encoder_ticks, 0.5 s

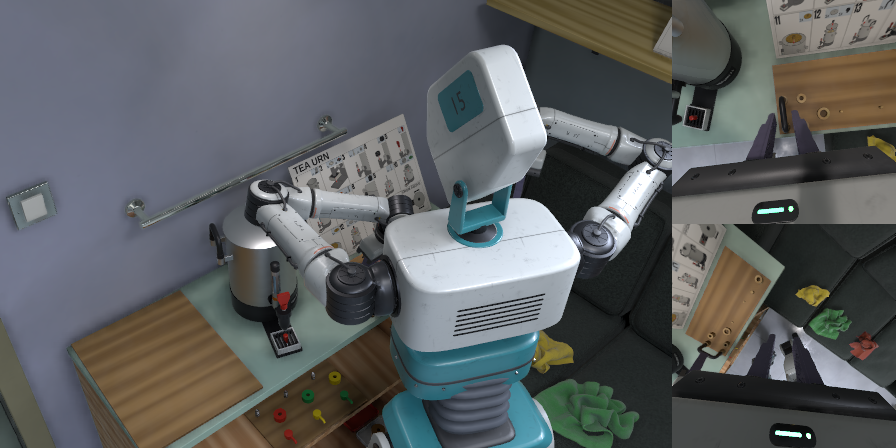R joints 103 58 -82 120 -74 103 -78, 370 -241 289, 0 0 -100, -61 -79 0, 32. L joints 90 22 -104 119 -111 89 -54, 397 86 117, 28 15 -95, 45 -89 -1, 29. Torso joints 366. Base. Camera -824 520 1384, 73 -21 -65, -26 -97 1
3222,2710,1118,3412,1206,3221,1155,32,3077,2301,867,3403,784,3059,1436,29,366,0,0,2048

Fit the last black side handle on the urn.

3221,2710,1118,3412,1206,3220,1155,32,3066,2306,858,3400,768,3046,1434,29,366,0,0,2048
